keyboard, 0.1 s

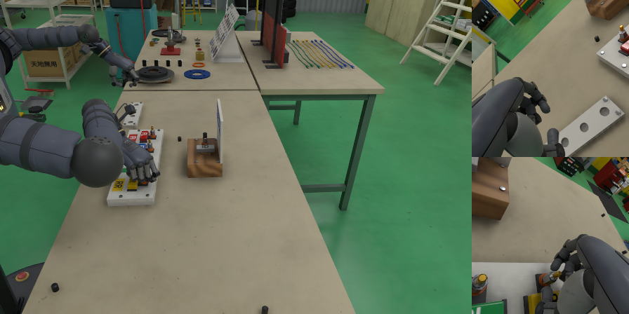R -238 585 805, 5 100 -3, 89 -6 -45, 15, tips 18 25 106, 17 66 108, 6 43 74, -10 41 65, -22 40 58. L -400 498 1286, 6 100 0, -100 6 2, 14, tips 17 -27 106, 18 -67 108, 7 -44 74, -10 -40 66, -21 -39 60. Base. Camera 621, 2 52 85, 100 -3 0

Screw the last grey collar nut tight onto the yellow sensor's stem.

R> r1 q8 x1 L> x1
